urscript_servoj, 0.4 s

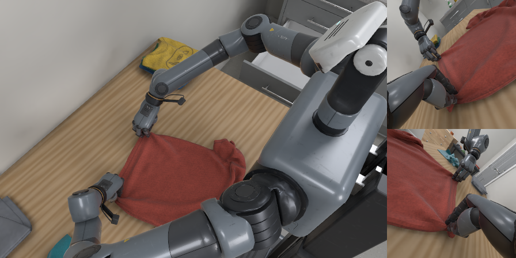R joints 64 37 -88 77 114 -33 -63, 566 -20 807, 7 5 -100, -3 100 4, 0, tips 13 40 123, 24 48 124, 6 53 126, -13 48 121. L joints 58 69 -109 87 -9 25 58, 495 226 805, 7 -5 -100, -23 97 -6, 0, tips 15 -36 124, 24 -49 125, 6 -52 126, -13 -48 121. Torso joints 730. Base. Camera 79 460 1864, 28 -47 -83, -82 -57 4
servoj([1.1245, 0.6461, -1.5421, 1.3352, 1.9969, -0.5815, -1.1035]) # right
rq_move(255) # right
set_thumb([0.013, 0.040, 0.123]) # right
set_index([0.024, 0.048, 0.124]) # right
set_middle([0.006, 0.053, 0.126]) # right
set_ring([-0.013, 0.048, 0.121]) # right
servoj([1.0125, 1.2068, -1.8943, 1.5203, -0.1532, 0.4318, 1.0135]) # left
rq_move(255) # left
set_thumb([0.015, -0.036, 0.124]) # left
set_index([0.024, -0.049, 0.125]) # left
set_middle([0.006, -0.052, 0.126]) # left
set_ring([-0.013, -0.048, 0.121]) # left
set_torso([0.730])
set_base([0.000, 0.000, 0.0000])

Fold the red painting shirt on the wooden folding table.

servoj([1.1809, 0.7161, -1.5563, 1.4357, 1.9963, -0.5979, -0.9985]) # right
set_thumb([0.023, 0.081, 0.100]) # right
set_index([0.022, 0.023, 0.111]) # right
set_middle([0.006, 0.038, 0.117]) # right
servoj([1.1069, 1.2557, -1.9476, 1.5617, -0.1968, 0.4908, 1.0866]) # left
set_thumb([0.023, -0.080, 0.100]) # left
set_index([0.022, -0.023, 0.111]) # left
set_middle([0.006, -0.037, 0.117]) # left
set_ring([-0.012, -0.048, 0.121]) # left
set_torso([0.731])
set_base([0.000, 0.000, 0.0003])
